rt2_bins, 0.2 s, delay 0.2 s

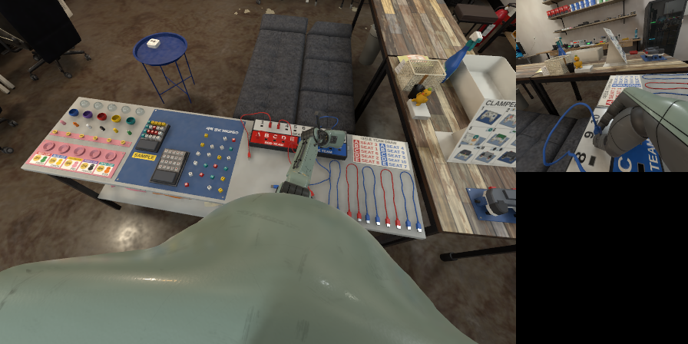R 814 -194 57, 68 4 -73, 3 -100 -3, 1, tips 19 41 148, 22 68 150, 9 54 77, -13 52 68. Base. Camera 91 14 891, 46 11 -88, 23 -97 0

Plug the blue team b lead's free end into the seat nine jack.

0 128 128 124 124 127 128 255 128 129 127 128 127 128 128 128 128 128 129 127 128 128 128
